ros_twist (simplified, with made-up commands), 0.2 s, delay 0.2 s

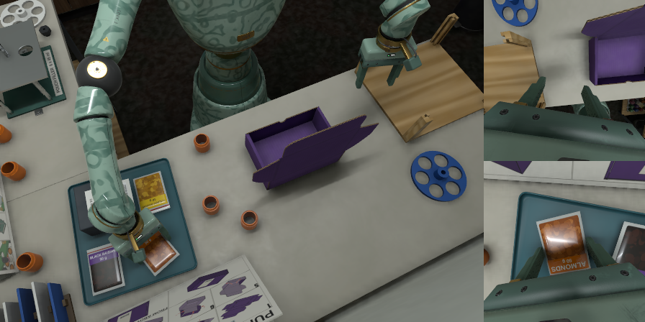R 628 -489 19, 28 10 -95, 31 -95 -1, 80. L 519 188 211, 14 0 -99, -36 -93 -6, 70. Camera 851 -346 907, -36 18 -92, 42 91 1

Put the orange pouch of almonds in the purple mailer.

right_twist: {linear: {x: 0.005, y: 0.001, z: 0.107}, angular: {x: 0.00, y: 0.00, z: 0.00}}
right_gripper: {position: 0.077}
left_twist: {linear: {x: 0.000, y: 0.000, z: 0.000}, angular: {x: 0.00, y: 0.00, z: 0.00}}
left_gripper: {position: 0.070}
